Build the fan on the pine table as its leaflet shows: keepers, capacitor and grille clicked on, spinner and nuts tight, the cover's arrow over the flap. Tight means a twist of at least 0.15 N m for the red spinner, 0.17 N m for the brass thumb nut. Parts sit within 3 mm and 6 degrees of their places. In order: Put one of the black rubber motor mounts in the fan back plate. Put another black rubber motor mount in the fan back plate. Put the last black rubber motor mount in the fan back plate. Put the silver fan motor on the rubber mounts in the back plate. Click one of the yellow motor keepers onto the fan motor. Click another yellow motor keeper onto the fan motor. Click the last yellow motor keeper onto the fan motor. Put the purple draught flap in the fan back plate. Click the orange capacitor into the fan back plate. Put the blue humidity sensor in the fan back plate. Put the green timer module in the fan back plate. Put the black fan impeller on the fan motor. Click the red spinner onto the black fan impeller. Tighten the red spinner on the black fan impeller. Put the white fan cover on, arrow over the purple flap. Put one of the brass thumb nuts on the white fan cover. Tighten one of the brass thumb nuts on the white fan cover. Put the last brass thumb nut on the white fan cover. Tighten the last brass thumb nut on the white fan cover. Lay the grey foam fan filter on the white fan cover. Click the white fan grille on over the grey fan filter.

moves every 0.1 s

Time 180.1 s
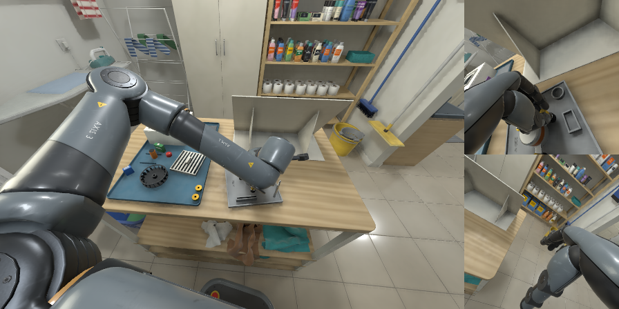C546 R623537282500600500525500597096t517487622i529606623m506607625r482607621e628559209 L527616341504600502524501403005t516465623i524444625m506442624r486458556e445536323 E515545

L500506500
hold
hold
hold
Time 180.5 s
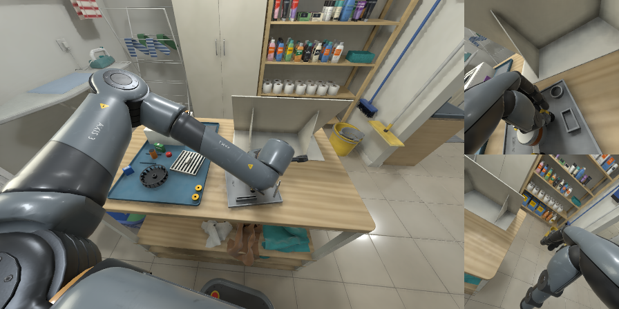C546 R623537282500600500525500597096t517487622i529606623m506607625r482607621e628559209 L527618341504600502524501403005t516465623i524444625m506443624r486458556e446537323 E515545

L499503500
L500506500
L500506500
L500506500t503481493i499509496m500509496
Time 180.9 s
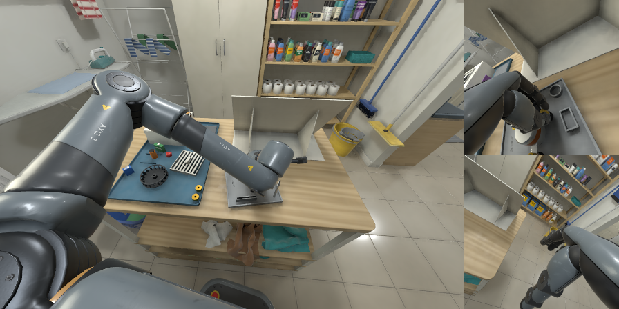C546 R623537282500600500525500597096t517487622i529606623m506607625r482607621e628559210 L527619342504600502524501403005t517465624i524444624m506443624r486458556e446538323 E515545

L499507500t503479492i499510496e503500500
L499508500t503477491i499511496m500510496
hold
L499508500
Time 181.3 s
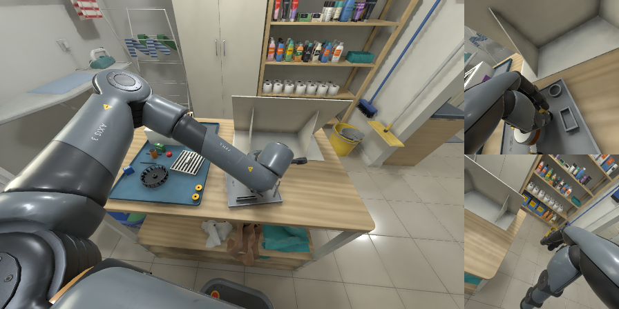C546 R623537282500600500525500597096t517487622i529606623m506607625r482607621e628560210 L527619342504600503524502403004t517464623i524444624m506443624r486458556e447537323 E515545

Lm500511495
hold
L499506500
L499503500
L499500500
L500498500
